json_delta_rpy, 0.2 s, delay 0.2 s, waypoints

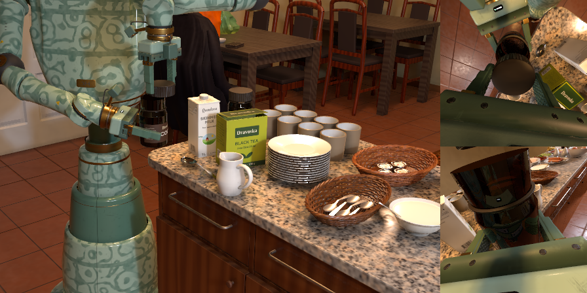R 384 268 1038, 1 97 -23, 100 -1 0, 73. L 390 276 1162, 0 0 -100, -84 54 0, 69. Camera 1774 534 1533, -93 -7 -36, -8 100 2

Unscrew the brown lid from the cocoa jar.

{"right": {"position": {"x": 0.1, "y": 0.4, "z": 0.2}, "rotation": {"roll": -0.1, "pitch": 0.0, "yaw": 0.3}, "grip": 0.57}, "left": {"position": {"x": 11.2, "y": 89.8, "z": -52.9}, "rotation": {"roll": 0.1, "pitch": 0.0, "yaw": -22.1}, "grip": 0.54}}
